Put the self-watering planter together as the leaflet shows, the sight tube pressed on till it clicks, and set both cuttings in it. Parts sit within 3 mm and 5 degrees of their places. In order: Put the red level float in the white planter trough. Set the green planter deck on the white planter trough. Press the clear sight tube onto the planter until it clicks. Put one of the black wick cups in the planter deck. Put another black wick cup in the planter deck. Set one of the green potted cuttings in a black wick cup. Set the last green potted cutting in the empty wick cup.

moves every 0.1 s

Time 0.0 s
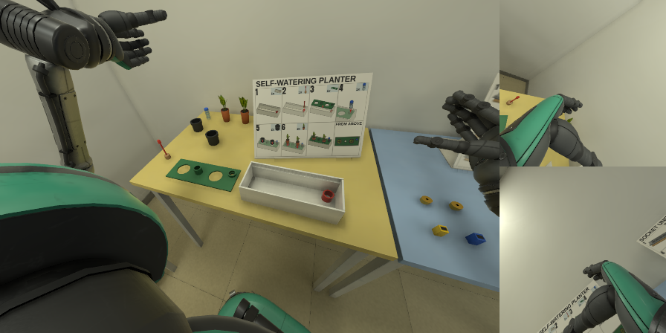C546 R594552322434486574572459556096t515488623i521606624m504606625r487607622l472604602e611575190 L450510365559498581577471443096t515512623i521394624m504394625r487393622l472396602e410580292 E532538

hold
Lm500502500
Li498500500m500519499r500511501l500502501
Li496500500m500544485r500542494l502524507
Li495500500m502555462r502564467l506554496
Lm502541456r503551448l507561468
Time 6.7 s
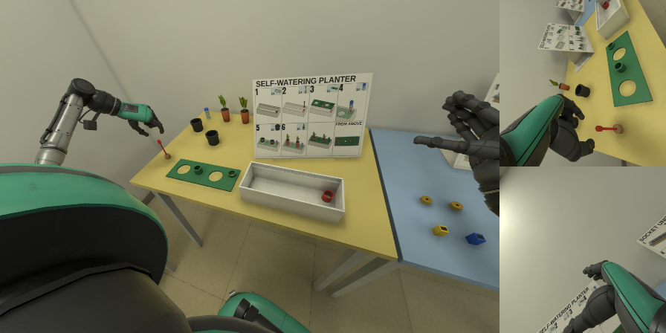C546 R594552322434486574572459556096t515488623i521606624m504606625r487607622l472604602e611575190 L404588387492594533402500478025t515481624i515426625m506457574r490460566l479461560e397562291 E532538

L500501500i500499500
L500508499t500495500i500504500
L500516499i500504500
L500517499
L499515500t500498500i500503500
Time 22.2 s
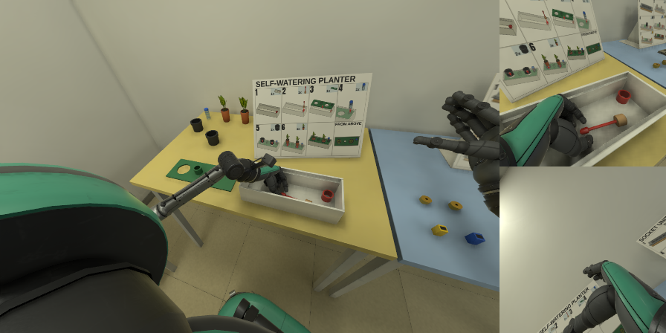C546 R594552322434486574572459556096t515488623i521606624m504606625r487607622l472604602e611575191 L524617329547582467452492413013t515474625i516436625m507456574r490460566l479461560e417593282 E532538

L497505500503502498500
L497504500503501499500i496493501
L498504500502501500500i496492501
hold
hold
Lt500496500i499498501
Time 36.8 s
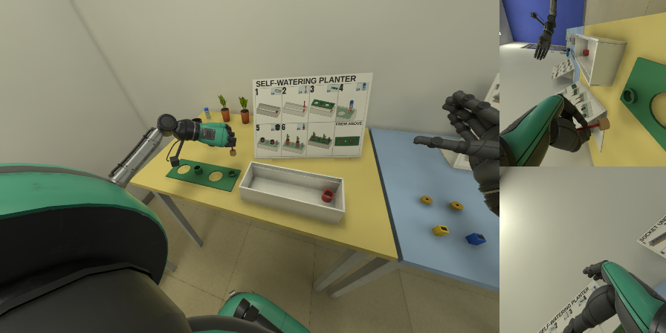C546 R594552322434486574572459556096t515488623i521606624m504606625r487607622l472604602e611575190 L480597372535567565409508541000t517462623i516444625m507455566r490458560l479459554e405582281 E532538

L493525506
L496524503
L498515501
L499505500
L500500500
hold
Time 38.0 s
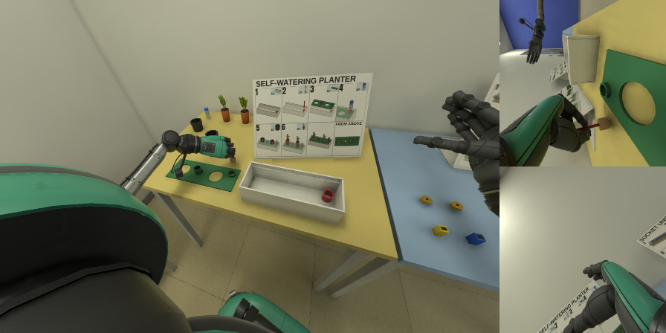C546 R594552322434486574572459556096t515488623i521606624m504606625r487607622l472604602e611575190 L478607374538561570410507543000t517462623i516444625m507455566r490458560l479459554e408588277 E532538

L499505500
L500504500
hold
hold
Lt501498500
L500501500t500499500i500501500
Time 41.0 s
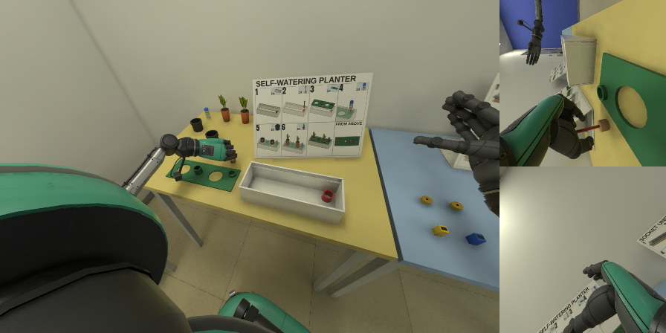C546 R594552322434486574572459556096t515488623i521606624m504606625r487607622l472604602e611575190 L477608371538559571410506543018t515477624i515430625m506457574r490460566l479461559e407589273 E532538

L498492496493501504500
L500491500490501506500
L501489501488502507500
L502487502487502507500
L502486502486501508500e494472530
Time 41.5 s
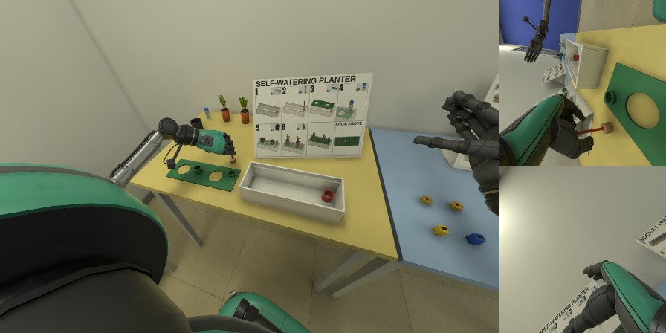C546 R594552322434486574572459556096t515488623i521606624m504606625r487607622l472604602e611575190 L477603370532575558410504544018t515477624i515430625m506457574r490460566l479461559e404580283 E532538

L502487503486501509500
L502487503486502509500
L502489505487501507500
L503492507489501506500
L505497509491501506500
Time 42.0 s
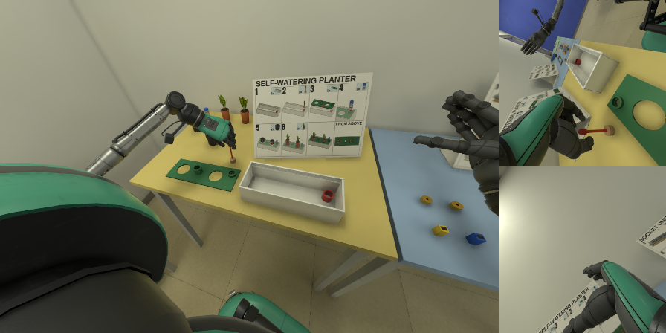C546 R594552322434486574572459556096t515488623i521606624m504606625r487607622l472604602e611575190 L477598372520591537411501546018t515477624i515430625m506457574r490460566l479461559e405567299 E532538

L505499511493501505500
L504500507496500502500
hold
L500500499500500500500
hold
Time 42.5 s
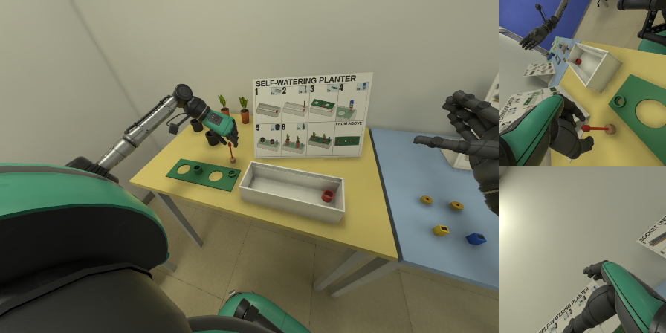C546 R594552322434486574572459556096t515488623i521606624m504606625r487607622l472604602e611575190 L479598374516594530411500546018t515477624i515430625m506457574r490460566l479461559e410566304 E532538

Lt500497500i500502500
L499500500t500495500i500505500
L498499499t500495500
Lt500495500i500505500
Lt500496500i500505500
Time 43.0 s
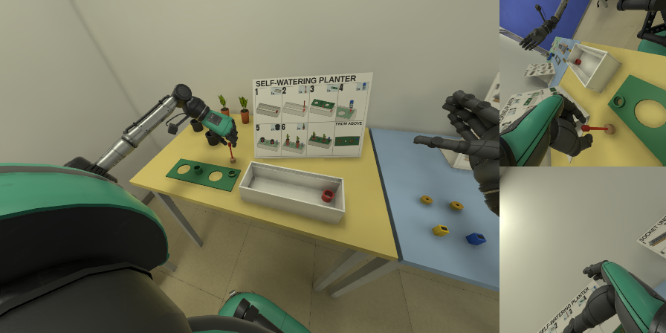C546 R594552322434486574572459556096t515488623i521606624m504606625r487607622l472604602e611575190 L478598374516594530411500546011t515471624i515434625m506457574r490460566l479461559e409566304 E532538

L500500499t500496500i500505500
Lt500496500i500505500
Lt500496500i501505500
Lt500496500i501505500
Lt500495500i501505500
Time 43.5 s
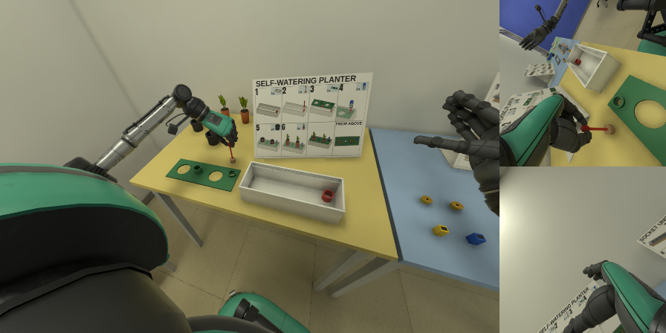C546 R594552322434486574572459556096t515488623i521606624m504606625r487607622l472604602e611575190 L478598374516594530411500546002t515466625i516441626m506457574r490460566l479461559e409566303 E532538

Lt500497499i500504499
Lt501493497i501508497m500500498r500500498l500500498
Lt501489496i502512495m500500497r500500497
Li502510496m500500497l501500497
L500497500t501488496i501511496m500500497r500500497
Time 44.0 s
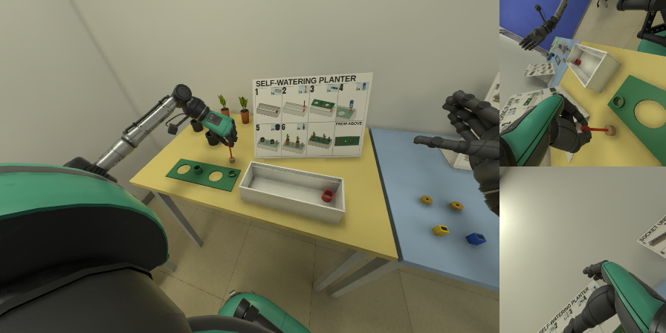C546 R594552322434486574572459556096t515488623i521606624m504606625r487607622l472604602e611575190 L478598374516594530411500546000t515465624i517443625m506457571r490460563l479461557e409566303 E532538

L502485500m500500497r500500497l501499498
L506472499m500500497l501499498
L515465493500501500500m500500497r500500497l500500498e503490508
L525464485500502500500m500500497l500500498e505491509
L533464480500502500500
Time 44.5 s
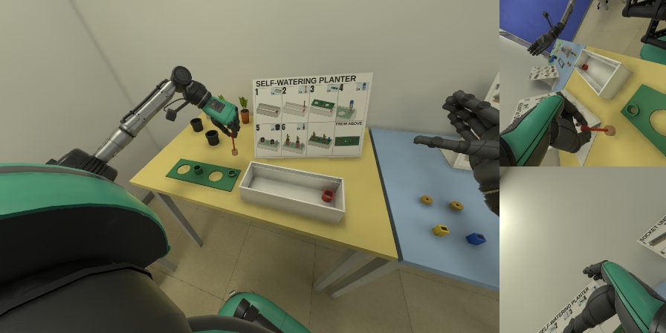C546 R594552322434486574572459556096t515488623i521606624m504606625r487607622l472604602e611575190 L483586372516594530412500547000t515465624i516443625m506456567r490460560l479460554e411562307 E532538

L536465477500502500500m500500497r500499498l500499498
L540470475500502499500
L542477473499503499500
L545484472499503499500m500499498r500499498l500499499
L546489471500503500500
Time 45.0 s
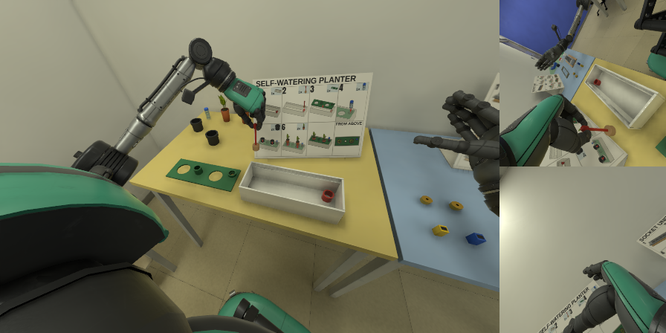C546 R594552322434486574572459556096t515488623i521606624m504606625r487607622l472604602e611575190 L506570357518594529414500551000t515465624i516443625m506456564r490459557l478459552e421563313 E532538

L547494470500504500500
L547497470500504499500i502511496r499498499
L547500470500504499500
L547502470500503499500
L547505470500503499500
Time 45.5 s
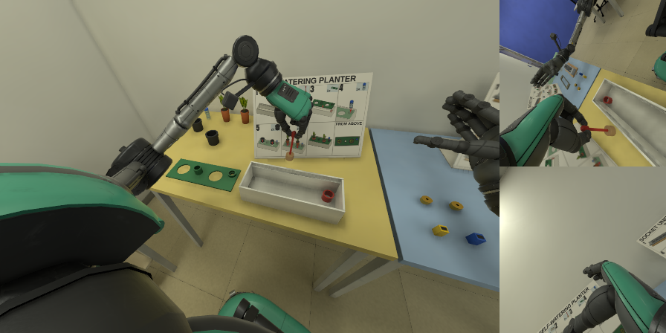C546 R594552322434486574572459556096t515488623i521606624m504606625r487607622l472604602e611575190 L532569340519594528418500557001t515465624i516443625m506455563r490457556l478458551e438567319 E532538

L546506470500503499500
L544508471500502499500
L542510473500502499500
L535510477500502500500
L526507483
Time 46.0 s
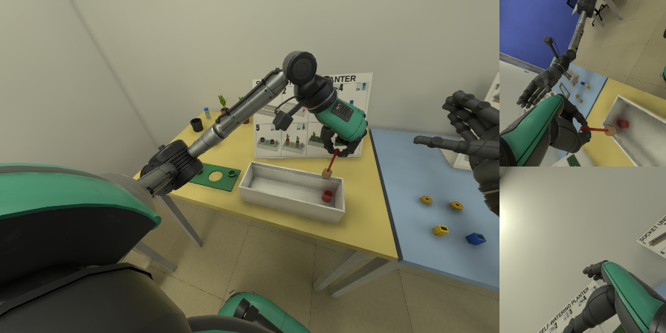C546 R594552322434486574572459556096t515488623i521606624m504606625r487607622l472604602e611575190 L554574325520594527420500560001t515465624i516443625m506455563r490457556l478458551e456570320 E532538

L514504491500501499500
hold
L499500500
hold
hold
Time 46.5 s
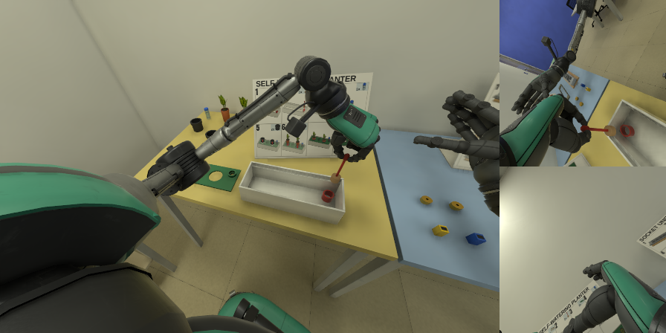C546 R594552322434486574572459556096t515488623i521606624m504606625r487607622l472604602e611575190 L558575323521594527421500561001t515465624i516443625m506455563r490457556l478458551e459571319 E532538

hold
L496508497502500496500
L491517494505500492500
L490524493508500491500
L492527492509500491500
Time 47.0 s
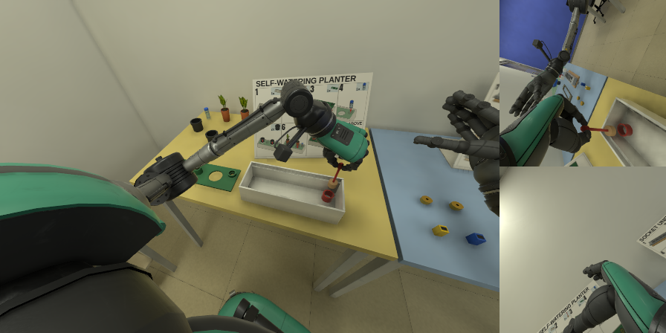C546 R594552322434486574572459556096t515488623i521606624m504606625r487607622l472604602e611575190 L556582321531588534421504561001t515465624i516443625m506455563r490457556l478458551e451576316 E532538

L494526492509500493500
L495522493509500494500
L497513496
hold
L500500500
hold
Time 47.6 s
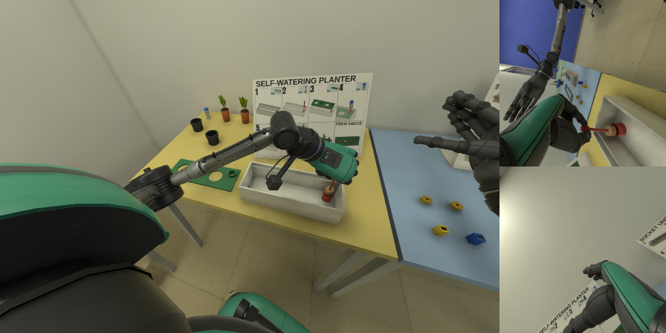C546 R594552322434486574572459556096t515488623i521606624m504606625r487607622l472604602e611575190 L554590319537582542421504562001t515465624i516443625m506455563r490457556l478458551e441581311 E532538

hold
L502501500500500501500
L503503499501500502500
L502504499
L500503499
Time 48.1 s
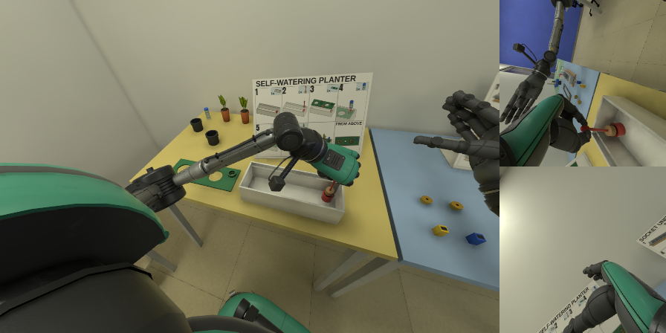C546 R594552322434486574572459556096t515488623i521606624m504606625r487607622l472604602e611575190 L555591319536583543421502562001t515465624i516443625m506455563r490457556l478458551e442581311 E532538

L499502499499500501500
L499501499498500501500
L501500501496500502500
L502500503495500504500
L503499504495500504500
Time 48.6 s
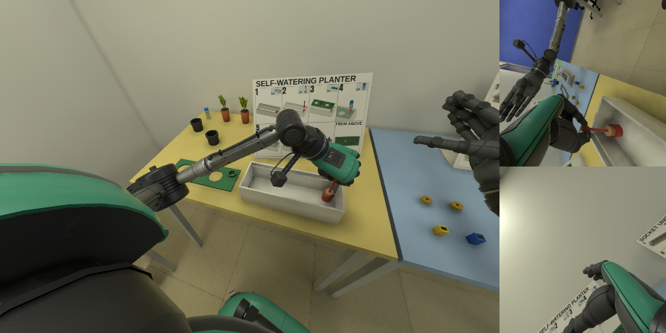C546 R594552322434486574572459556096t515488623i521606624m504606625r487607622l472604602e611575190 L555592319532587538421502562001t515465624i516443625m506455563r490457556l478458551e444581312 E532538

L503500504495500504500
L504500505494500504500
L504501505494500504500
hold
hold
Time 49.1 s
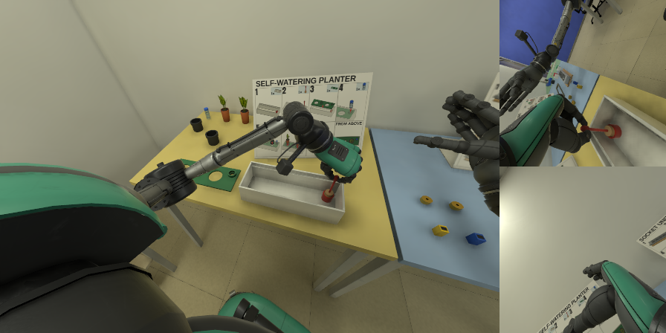C546 R594552322434486574572459556096t515488623i521606624m504606625r487607622l472604602e611575190 L556592321527591531421502561001t515465624i516443625m506455563r490457556l478458551e449580314 E532538

hold
hold
Lt502489497
L501502502499500501500
L503504504496500503500
L504506505495500504500
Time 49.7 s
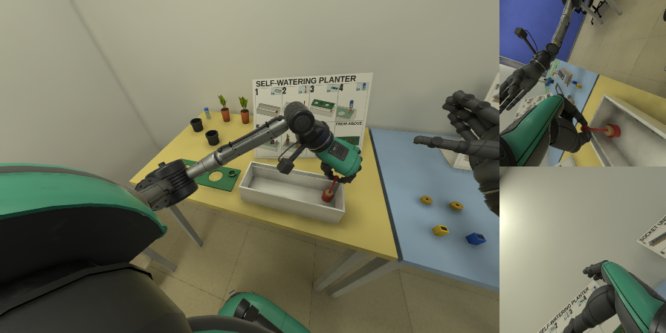C546 R594552322434486574572459556096t515488623i521606624m504606625r487607622l472604602e611575190 L557593322525593529421502561001t516465624i516443625m506455563r490457556l478458551e451580314 E532538

L503508504
L502508502499500501500
L500506500
L500504500
hold
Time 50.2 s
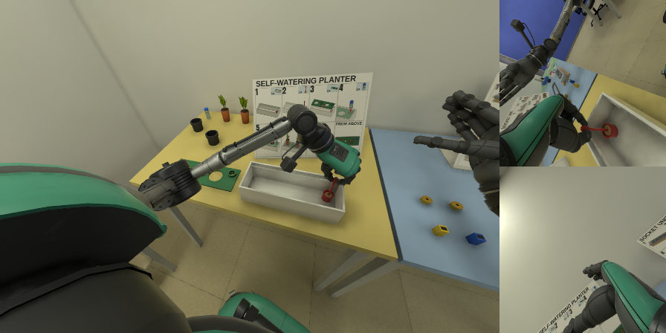C546 R594552322434486574572459556096t515488623i521606624m504606625r487607622l472604602e611575190 L558597323523594526421502561001t516465624i516443625m506455563r490457556l478458551e453580314 E532538

hold
hold
R503498496497501498500 Lt501494498i501506498
R505495491493503496500 L500501500t501500500i500500501
R506492487490504494500 Lt500501500i500499500
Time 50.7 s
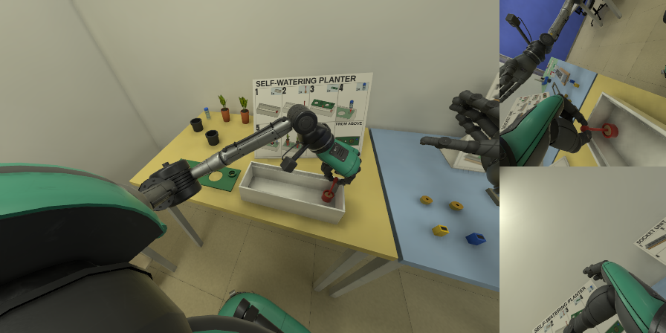C546 R596551319436494577572460557096t515488623i521606624m504606625r487607622l472604602e611575187 L558596323523594526421502561002t516466624i516442626m506455563r490457556l478458551e453580314 E532538

R506491484488504492500 Lt500502500i500499500
R507490482487504490500 Lt500502500i500498499
R509490480486505490500 L499498500t500503500i499497500
R509489481486506490500 L499486500t500508500i499491500m500501504r500502504l500501502
R509490481486506490500 L498473501t500513500i499486500r500501503l501502505
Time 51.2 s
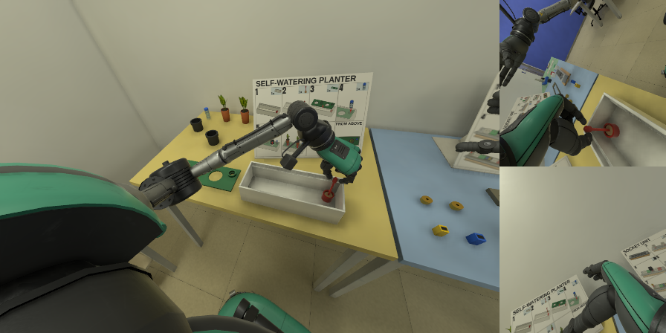C546 R600547309445525580571462560096t515488623i521606624m504606625r487607622l472604602e605582180 L558593323523594526421502561011t515472624i515436626m507456565r490458558l478459552e453579314 E532538

R509490481486506490500 L487471502t500516500i500483500m500501508r500502507l500501504
R508490481485505490500 L473475504500499500500t500517500i500483500r500500504
R507489482485505490500 L459481506500498500500t500511500m500500506r500500504l500500502
R507489482486505490500 L451485507500498501500m500500504r500500502
R507490483486505491500 L448487508500498501500r500500502
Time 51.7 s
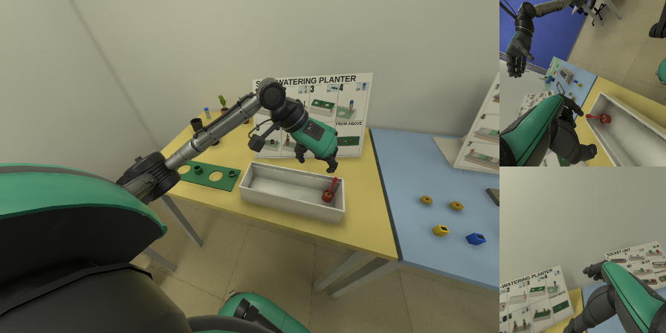C546 R606543299461554574571466562096t515488623i521606624m504606625r487607622l472604602e612568173 L539582326522594527419502559039t515490624i515416626m506457574r490459564l478460557e440575315 E532538

R507491483485505491500 L449488508500498501500r500500502l501500502
R508490482485505490500 L449489508500498501500
R508490482485505490500 L448490509499498501500r500501501
R508491483485505490500 L447494511499498501500r500501501l500501501
R508491483486505490500 L448498513500498501500
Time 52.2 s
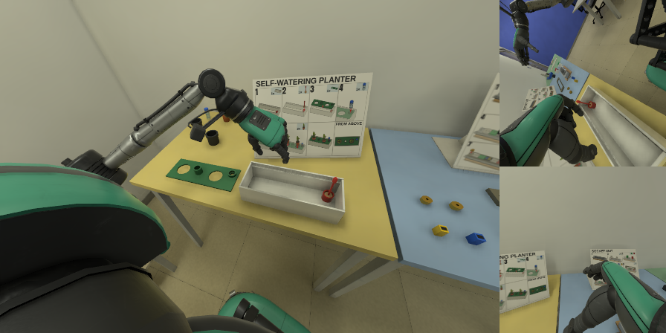C546 R611539289480578559572471563096t515488623i521606624m504606625r487607622l472604602e617551171 L511577331520594528417501556039t515490624i515416626m506457574r490460566l478461559e414565308 E532538

R508492484486505491500 L452501514500498501500e459475474
R507492484487505491500 L456504514500498501500e475496475
R507493486488504492500 L456509516e486517474
R507494487488504492500 L453512518
R505494489489504493500 L451515519
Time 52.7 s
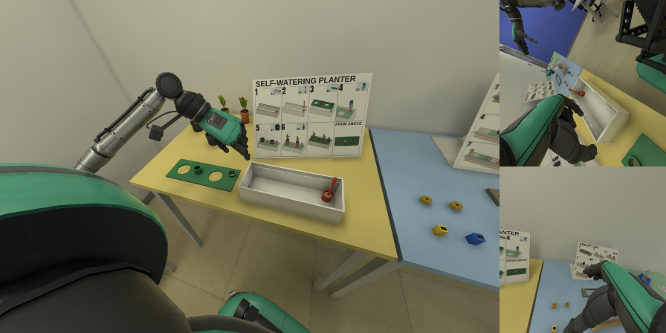C546 R615535280497592540573475563096t515488623i521606624m504606625r487607622l472604602e619547176 L486581340520594529416501554039t515490624i515416626m506457574r490460566l478461559e401566294 E532538

R504495491492503495500 L451518520
R502497495495501497500 L453521521e495509483
R501499498 L455523522e494502488
L457525523e496501491
L458526523
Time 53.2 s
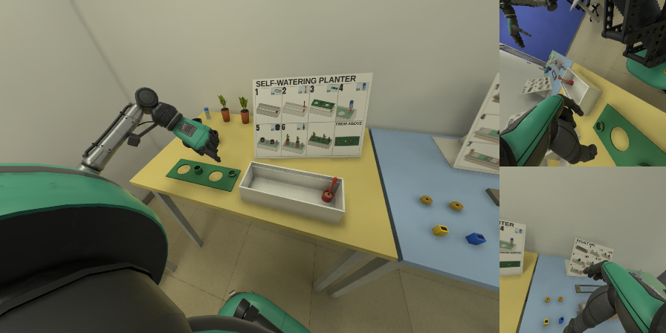C546 R616534278501594534573476564096t515488623i521606624m504606625r487607622l472604602e620546180 L462593352520594529416501554039t515490624i515416626m506457574r490460566l478461559e399572285 E532538

L460525522
L462525521500499502500
L468521517
L476516513
L486510508
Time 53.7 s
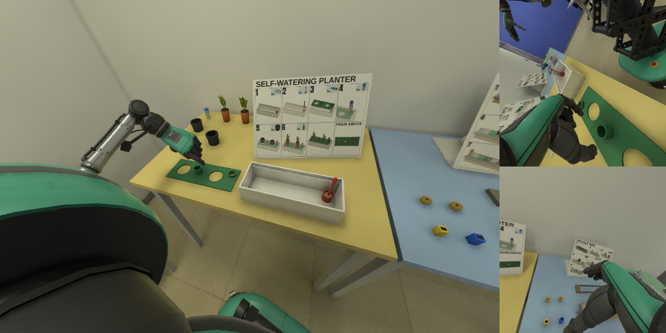C546 R616535278501594534573476564096t515488623i521606624m504606625r487607622l472604602e620546180 L446604361519594528416500554039t515490624i515416626m506457574r490460566l478461559e399572285 E532538

L494504503
hold
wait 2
Lt500501500i500498500m500500502
Lt500507501i502492501m499498516
Lt500514500i505486500m498485536
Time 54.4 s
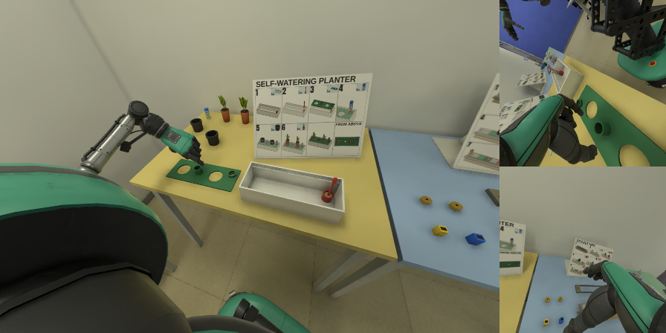C546 R616535278501594534573476564096t515488623i521606624m504606625r487607622l472604602e620546180 L445604362518594529416500554042t515492625i516413626m506457579r490460566l478461559e399572285 E532538

Lt500518499i506485500m499453546
Lt500515498i506487498m501441533
Li504492498m502457513
Lm501477501
hold
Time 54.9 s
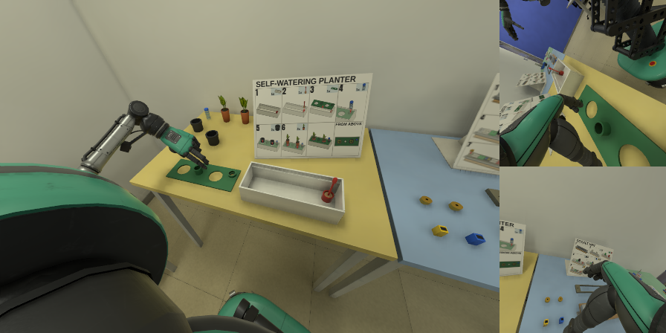C546 R616535278501594534573476564096t515488623i521606624m504606625r487607622l472604602e620546180 L445604362518594529416500554096t515512623i523395624m506398625r490460566l478461559e399572285 E532538

Lt500499500i500502501m500502500
L499507500t500494501i500511501m500511500
L499516499500501499500t500489501i500516501m500512500
L499520499t500485501m500512500
L499518499t500487500i500510500m500512500
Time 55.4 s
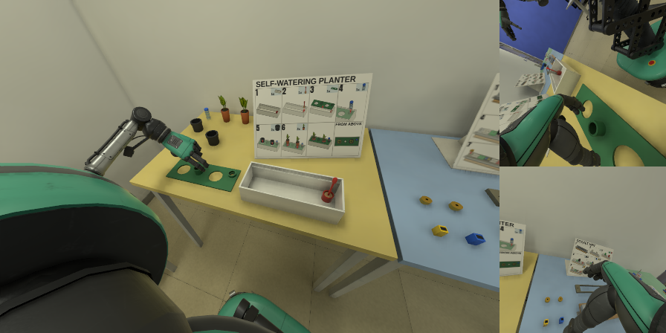C546 R616535278501594534573476564096t515488623i521606624m504606625r487607622l472604602e620546180 L445610362519594529416501554078t515501624i523409625m506408625r490460566l478461559e400573285 E532538

L499516499t500488500i500512500m500512500
L500515500t500497500i500501500m500502500
L500511500t500493500i500502500m500502500r500500499
Lt500497500i500503500m500503500r501500500
Lt500496500i500505500r501500500
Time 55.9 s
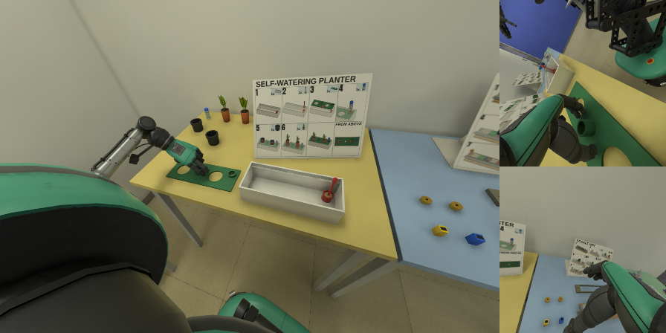C546 R616535278501594534573476564096t515488623i521606624m504606625r487607622l472604602e620546180 L445616361519594528416501554057t515489624i523417625m506417625r490460566l478461559e400575284 E532538

Lt499500500i501500500m501500500r500500501
Li500501500m500501500
Lt500496500i500505500m500505500
L501499499t500495500i500505500m500505500
Li500505500m500505500
Lt500495500i500505500m500505500
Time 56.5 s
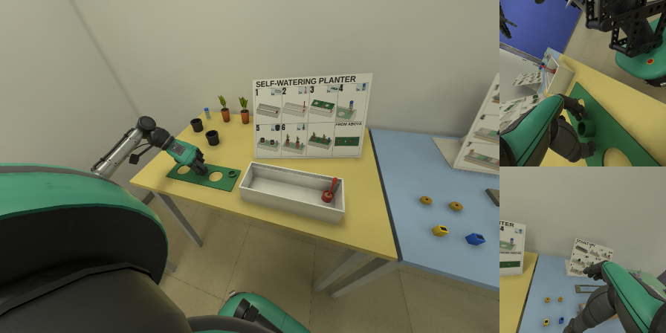C546 R616535278501594534573476564096t515488623i521606624m504606625r487607622l472604602e620546180 L445616361519594529416501554046t515484624i524424625m506424625r490460566l478461559e400575284 E532538

Lt500496500i500505500m500505500
Lt500496500i500505500m500505500
Lt500496500i500505500m500505500
Lt500496500i500505500m500505500
Lt500495500i500505500m500505500
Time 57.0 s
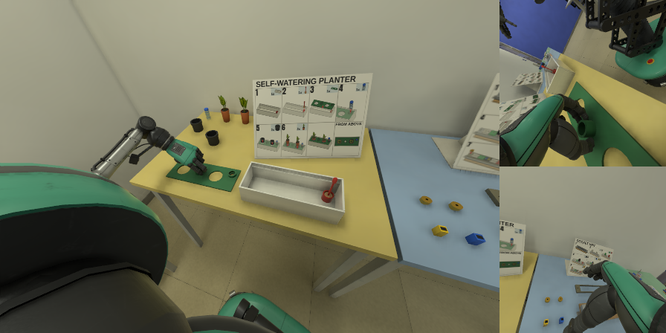C546 R616535278501594534573476564096t515488623i521606624m504606625r487607622l472604602e620546180 L445616361519594529416501554032t515479624i524432626m506432625r490460566l478461559e400575284 E532538

Lt500495500i500506500m500505500
Lt500495500i500506500m500505500
Lt500495499i500503499m500502499
Lt502479494i498509496m500508496r500500498l501500498
Lt503465487i497516494m499514493r500500497
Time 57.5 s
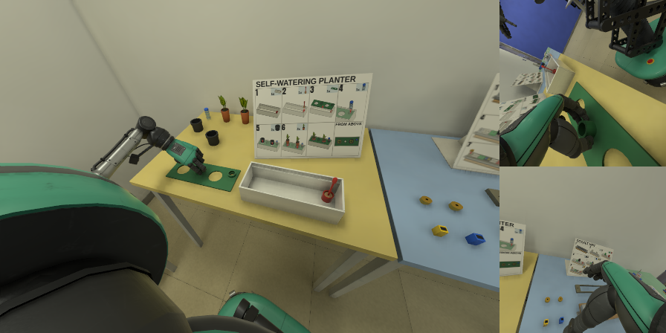C546 R616535278501594534573476564096t515488623i521606624m504606625r487607622l472604602e620546180 L445616361519594528416501554024t515475624i524435625m506436625r490460565l479461558e400575284 E532538

Lt504460482i497520492m499518491l501499497
Lt504462483r500500497
L500491500t505462483i497521492m499519491r500500497l501500497
L500480500r500500497l500500498
L500474501r500500497l500500498e495490503
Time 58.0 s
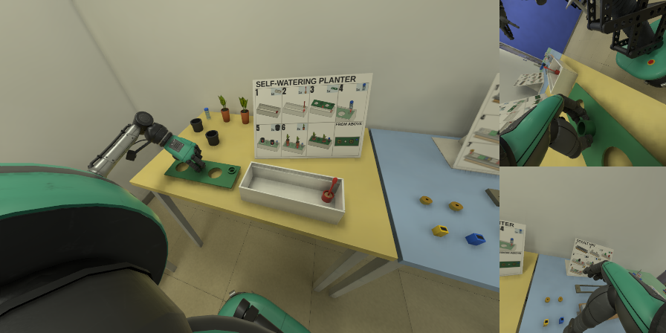C546 R616535278501594534573476564096t515488623i521606624m504606625r487607622l472604602e620546180 L445611361519594529416501554022t515473624i524435625m504436625r490460561l479460555e400574284 E532538

L500474500i496522492m501519491r500500497l500500498
L500481500
Lr500499497l500499498
hold
hold
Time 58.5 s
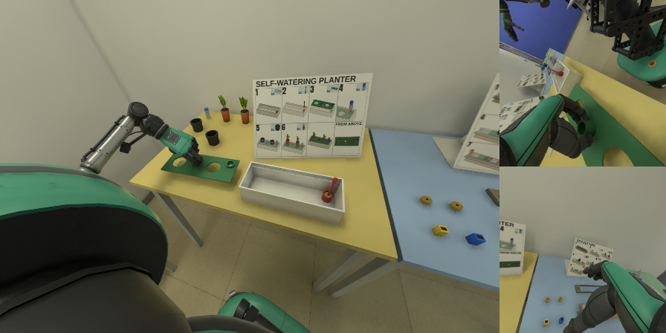C546 R616535278501594534573476564096t515488623i521606624m504606625r487607622l472604602e620546180 L445605361519594528416500554023t516473624i523435626m505436625r490459557l479460552e399572285 E532538

L500485500
L501470500t504462483r499499499l500499499
L505459498
L511456496
L523458491r500498499
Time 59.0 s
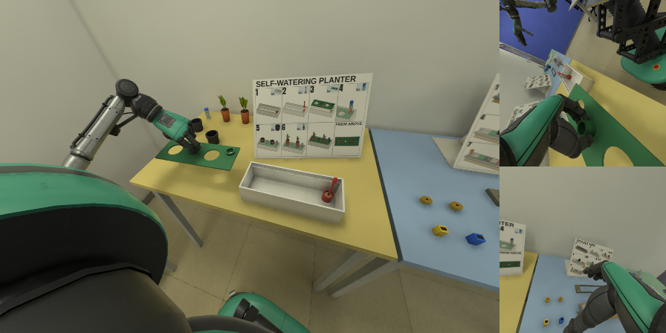C546 R616534278501594534573476564096t515488623i521606624m504606625r487607622l472604602e620546180 L448587360519594529416500554023t515473624i523435626m505436625r490458556l478458551e398568288 E532538

L535466487e499489508
L543477484499501500500e499489507
L547487482e500490508
L548493481499502499500
L549497481
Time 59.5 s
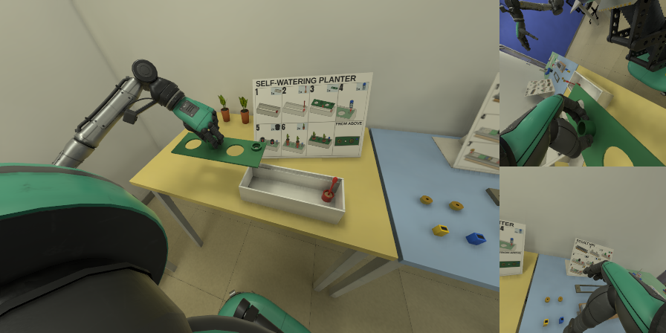C546 R616534278501594534573476564096t515488623i521606624m504606625r487607622l472604602e620546180 L469578351518595527417500556023t515473624i523435626m505436625r490457556l478458551e398562292 E532538

L550499481
L549501481500501499500t503463483
L542501484e501468514
L533501488499501499500e503472513
L529502489e509496512
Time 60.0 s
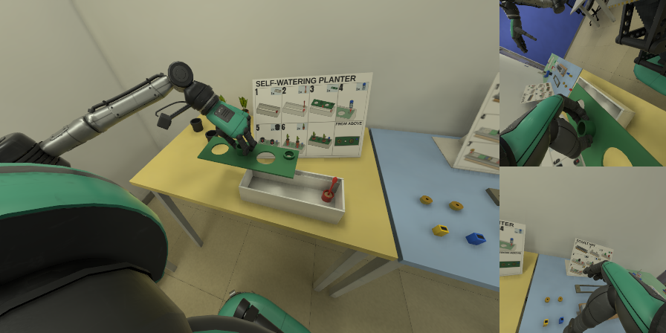C546 R616534278501594534573476564096t515488623i521606624m504606625r487607622l472604602e620546180 L494579341518595525418500557023t515473624i523435626m505436625r490457556l478458551e399548300 E532538

L534504488e519524515
L543506484
L548507482499501499500
L547508482
L539508484
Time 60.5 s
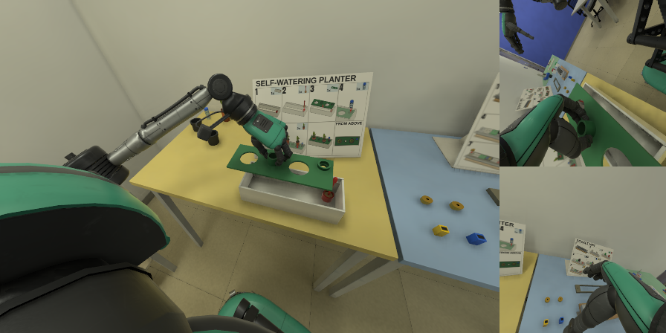C546 R616534278501594534573476564096t515488623i521606624m504606625r487607622l472604602e620546180 L517583332519595524419501558023t515473624i523435626m505436625r490457556l478458551e415563309 E532538

L531506487
L519504492500501499500
L507502497
hold
hold
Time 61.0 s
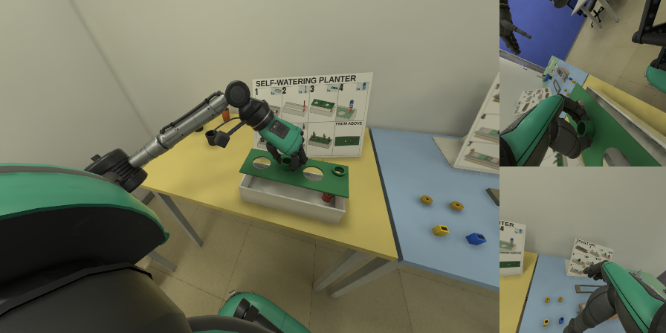C546 R616534278501594534573476564096t515488623i521606624m504606625r487607622l472604602e620546180 L524584330519595524419502559023t515473624i523435626m505436625r490457556l478458551e422568312 E532538

hold
L500499499
L500501499501499500500
L499507499504498500500
L498513498506498500500
L497517498504499500500
